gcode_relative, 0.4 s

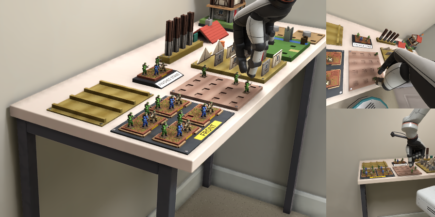R 479 -17 73, -2 4 -100, 56 -83 -4, 4, tips 21 48 177, 22 84 178, 9 62 105, -14 57 94, -30 56 85. Camera 427 1264 501, 18 -90 -40, -98 -22 5

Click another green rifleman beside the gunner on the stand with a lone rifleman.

G91 G1 X-5.1 Y-5.1 Z-2.1 A0.0 B0.0 C0.0 S3.8
